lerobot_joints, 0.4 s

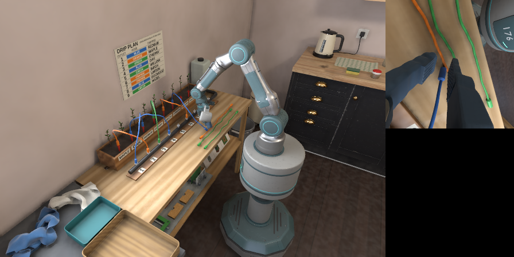R joints 16 27 118 -4 52 -47, 406 -125 39, -31 3 -95, -53 83 20, 24. Torso joints 92. Base. Camera 170 1177 1001, 21 -78 -60, -97 -25 -1
{"j1.pos": 16.4, "j2.pos": 27.1, "j3.pos": 117.9, "j4.pos": -4.0, "j5.pos": 52.4, "j6.pos": -47.2, "grip.pos": 27, "t1.pos": 92.3, "forward.pos": 0.0, "left.pos": 0.0, "turn_left.pos": 0.0}

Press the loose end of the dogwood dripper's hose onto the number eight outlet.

{"j1.pos": 15.2, "j2.pos": 28.9, "j3.pos": 116.9, "j4.pos": -3.9, "j5.pos": 52.4, "j6.pos": -47.8, "grip.pos": 20, "t1.pos": 92.3, "forward.pos": 0.0, "left.pos": 0.0, "turn_left.pos": 0.0}
